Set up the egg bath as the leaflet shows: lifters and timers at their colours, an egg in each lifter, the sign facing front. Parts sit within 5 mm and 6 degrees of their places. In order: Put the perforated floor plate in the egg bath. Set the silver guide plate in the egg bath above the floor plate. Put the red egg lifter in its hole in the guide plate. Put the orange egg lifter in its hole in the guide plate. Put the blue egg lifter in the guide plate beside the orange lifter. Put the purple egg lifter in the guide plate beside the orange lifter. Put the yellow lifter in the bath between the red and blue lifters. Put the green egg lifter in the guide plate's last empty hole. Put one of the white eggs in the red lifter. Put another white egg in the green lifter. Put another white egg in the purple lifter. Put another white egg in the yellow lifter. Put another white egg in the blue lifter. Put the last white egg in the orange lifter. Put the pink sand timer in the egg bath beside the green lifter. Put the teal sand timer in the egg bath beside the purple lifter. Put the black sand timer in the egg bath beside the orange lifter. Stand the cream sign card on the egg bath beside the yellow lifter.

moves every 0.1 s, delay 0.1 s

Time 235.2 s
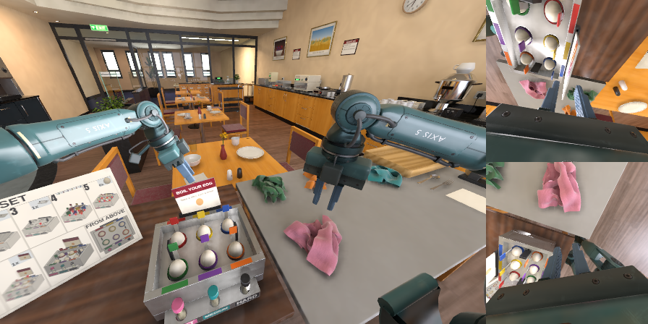C530 R549572322500600500580500440022e617536297 L461579358536593511468501595030e413528282

hold
hold
hold
L500508500
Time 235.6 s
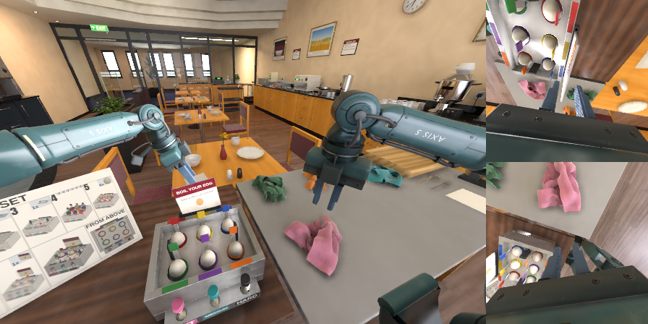C530 R549572322500600500580500440022e617536297 L461579359535593512468500595030e413529283

L502516501
L503521501
L503521501e501506502
L502519501
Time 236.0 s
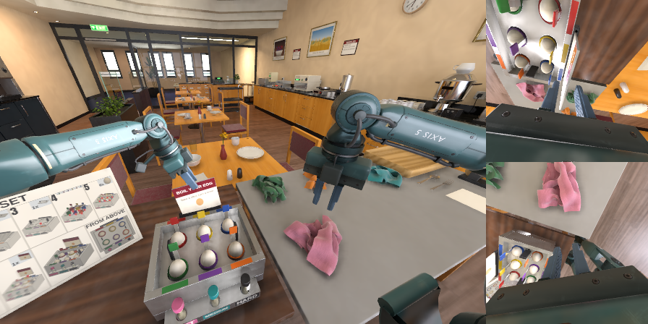C530 R549572322500600500580500440022e617536297 L462586359535593512468500595030e413532283

L502514501
hold
L500502500
L500500500500500500470
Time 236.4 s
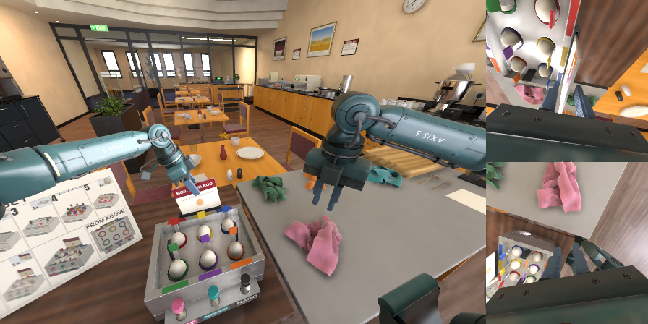C530 R549572322500600500580500440022e617536296 L463591359535593512468500595030e414534284

hold
hold
hold
hold
